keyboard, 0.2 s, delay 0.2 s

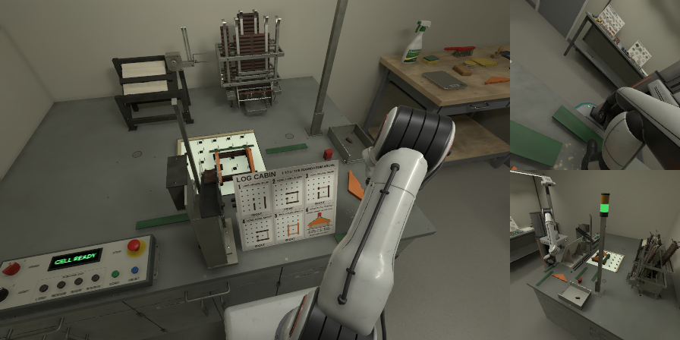R 423 812 439, -13 99 -3, 19 0 -98, 25, tips 23 34 154, 23 99 157, 9 62 105, -14 57 94, -30 56 84. Base. Head -12 47. Camera 1642, 0 73 68, 100 0 0

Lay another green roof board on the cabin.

> a1 f14 w2
